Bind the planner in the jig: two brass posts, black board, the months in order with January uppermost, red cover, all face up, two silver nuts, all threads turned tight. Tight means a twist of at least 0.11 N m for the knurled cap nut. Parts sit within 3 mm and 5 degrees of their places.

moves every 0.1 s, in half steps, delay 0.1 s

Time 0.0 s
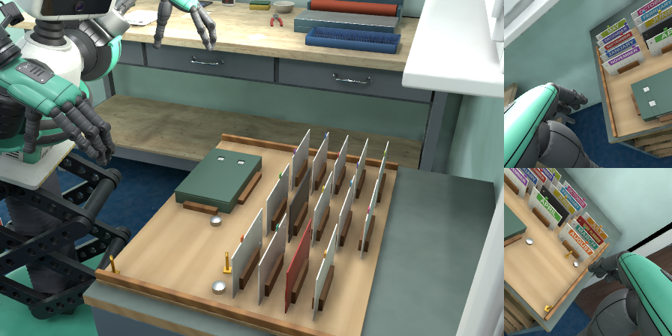C531 R434583406501600500600499490096t515488623i521606624m504606625r487607622l472604602e333569418 L462578513500600501400500509096t515512623i521394624m504394625r487393622l472396602e438549599

hold
R500498500
R498494501
R498490501e503502489 L500502500e499492503
R497486499e502500485 Le498486504
R497480499e500492486 Le496484505
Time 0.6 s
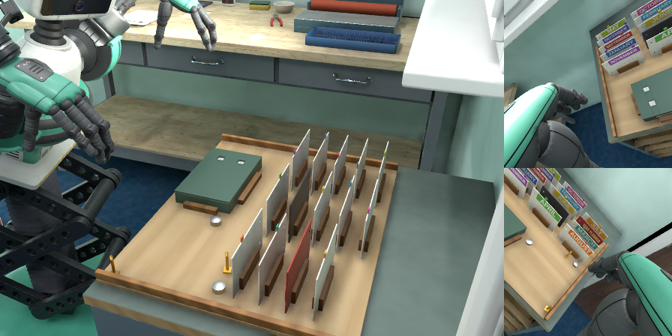C531 R434582406501600500599499490096t515488623i521606624m504606625r487607622l472604602e333569417 L462578513500600501400500509096t515512623i521394624m504394625r487393622l472396602e438549599

R498480501e500488488 Le498484504
R501476502e500482488 Le496480505
R500472500e498476489 Le494476506
R498468501499500498500e498472489 L500502500e494472506
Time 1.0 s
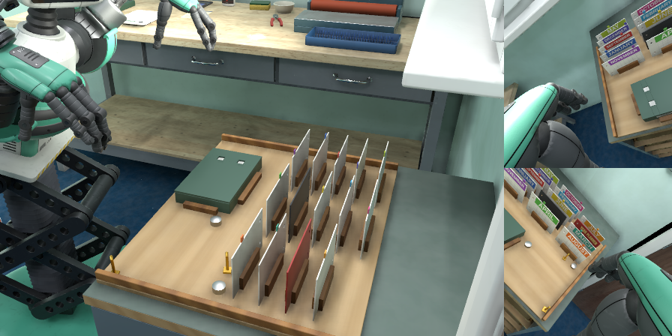C531 R433577406501600500600499490096t515488623i521606624m504606625r487607622l472604602e334566414 L462578513500600501400500509096t515512623i521394624m504394625r487393622l472396602e437545600

R498466501e498470489 L498502501e493470504
R500464500e500466488 Le493470504
R500462500e500464488 Le493468504
R500460500e500462488 Le492466503
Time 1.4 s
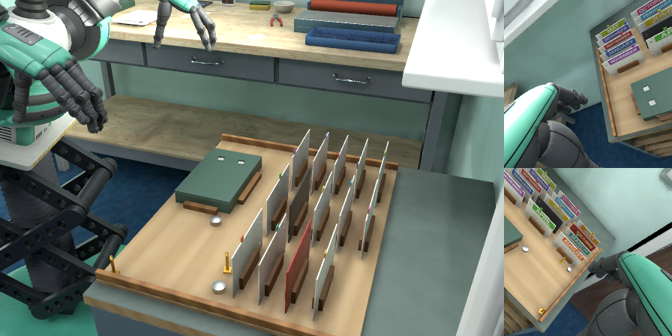C531 R433569406502600500599498490096t515488623i521606624m504606625r487607622l472604602e333560412 L462578513500600501400500509096t515512623i521394624m504394625r487393622l472396602e436539601

R500458500e501460490 Le494466502
R500456500e501460490 Le494468502
R500456500e503462489 L498502501e494468502
R500456500e504462491 Le494468499
